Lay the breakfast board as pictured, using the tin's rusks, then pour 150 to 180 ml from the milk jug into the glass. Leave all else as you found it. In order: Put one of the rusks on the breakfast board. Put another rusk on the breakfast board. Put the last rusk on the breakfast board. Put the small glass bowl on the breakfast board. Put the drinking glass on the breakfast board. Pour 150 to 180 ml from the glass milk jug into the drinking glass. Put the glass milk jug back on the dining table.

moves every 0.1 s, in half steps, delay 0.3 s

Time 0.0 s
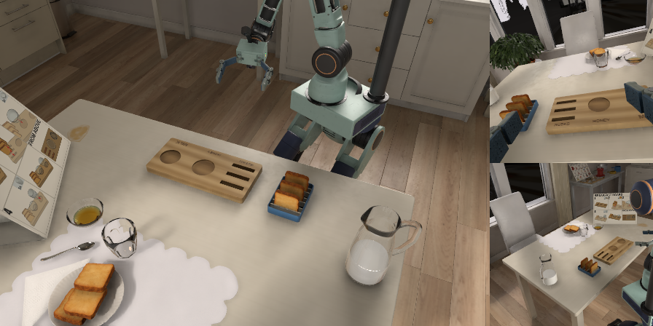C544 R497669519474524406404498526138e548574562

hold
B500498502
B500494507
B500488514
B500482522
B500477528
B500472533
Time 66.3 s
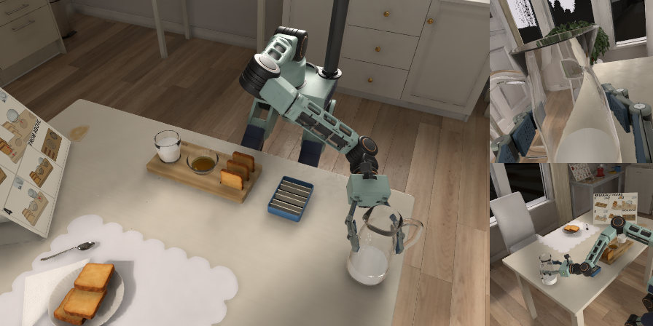C544 R578692383496516401400500504087e510641487

R499502503
R498504501
R498506501
R500498500
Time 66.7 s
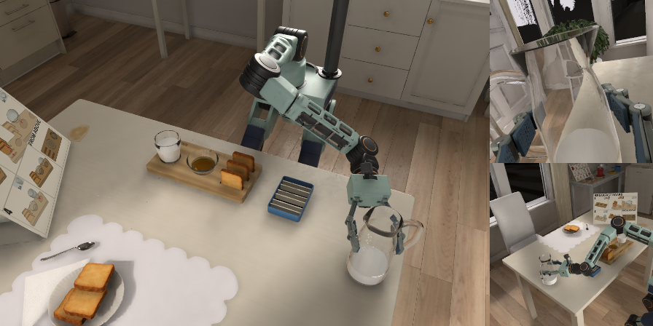C544 R578692383495517402400499504087e510641487

hold
hold
hold
hold
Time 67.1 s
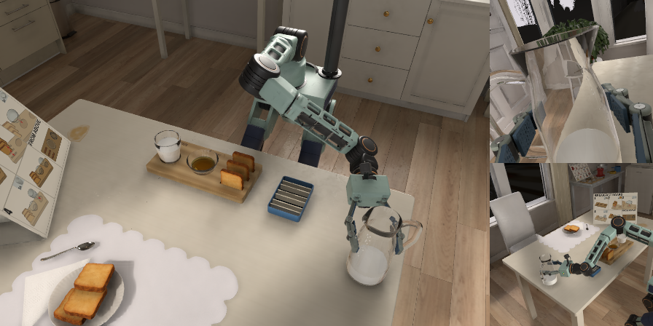C544 R578692383496517402400500504087e510641487

hold
R500498500500500500520
R500500500
hold
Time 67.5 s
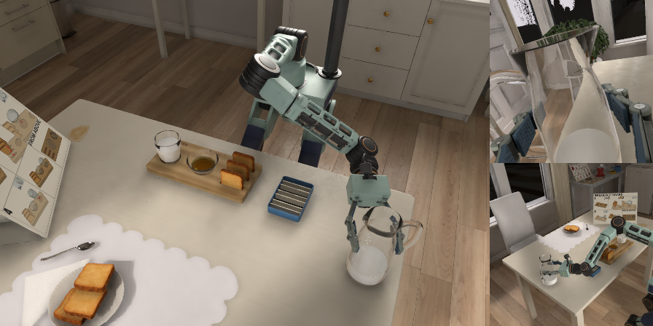C544 R578692383496517402400499504087e510641487

hold
hold
R500500512
R501496525
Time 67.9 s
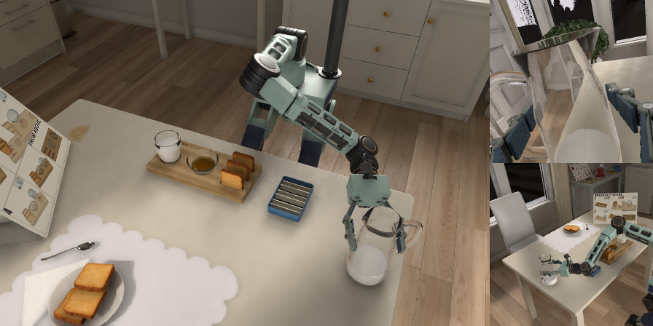C544 R578692383496517402400499504105e510641487

R501492541
R504490553
R504486561
R502480562
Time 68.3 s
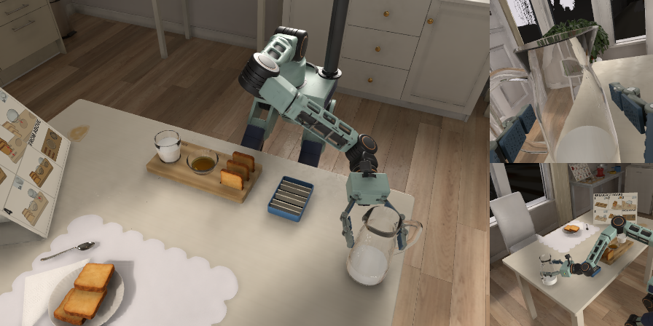C544 R579691386496517402400499504108e509640488

R504472561
R503464559
R503466552501502502500
R504474537
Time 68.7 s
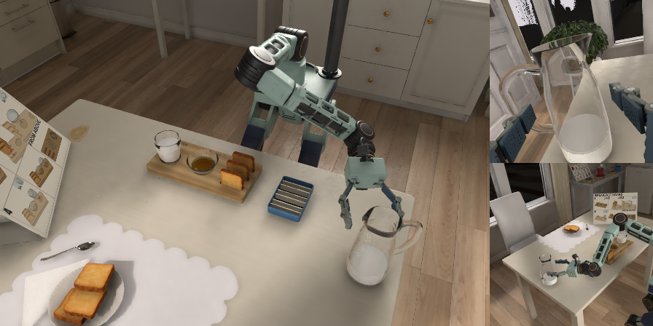C544 R579688400496517402400499504108e506635490

R501486521
hold
hold
hold
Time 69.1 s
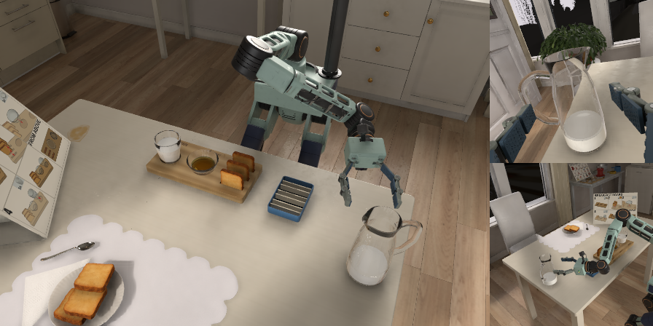C544 R580682409495518402400498504108e505630492

hold
hold
hold
hold
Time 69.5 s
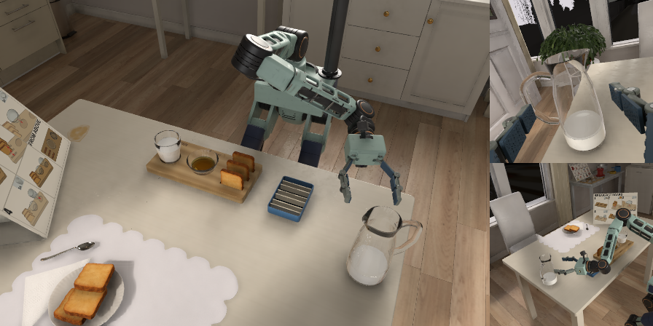C544 R580681410495518402400498505108e505629492

hold
hold
hold
hold
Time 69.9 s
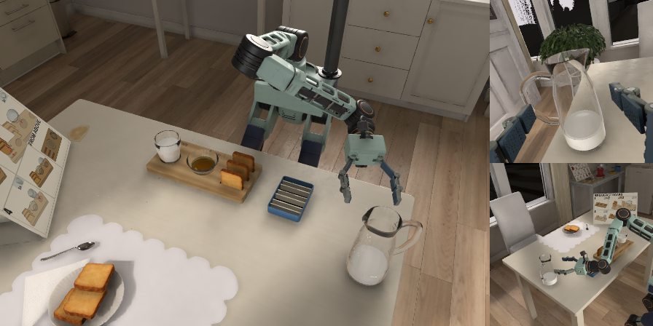C544 R580681410495518402400498505108e505629492

hold
hold
hold
hold
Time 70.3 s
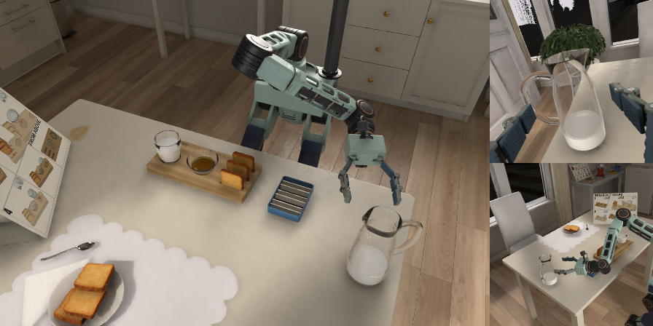C544 R580681410495518402400498505108e505629492

hold
hold
hold
hold
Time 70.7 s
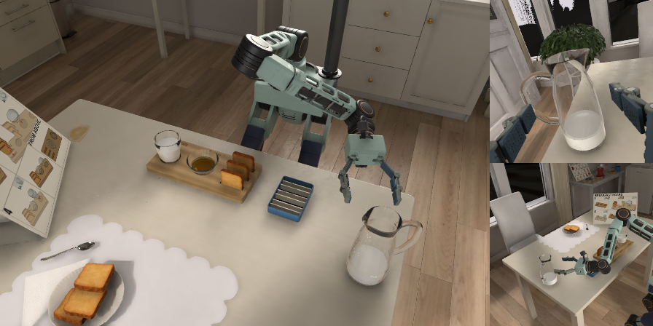C544 R580681410495518402400498505108e505629492

hold
hold
hold
hold
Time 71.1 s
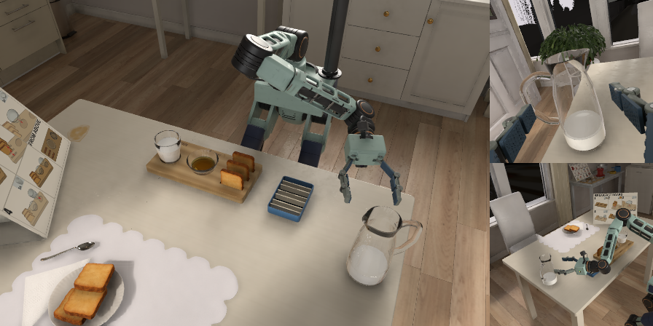C544 R580681410495518402400498505108e505629492

done
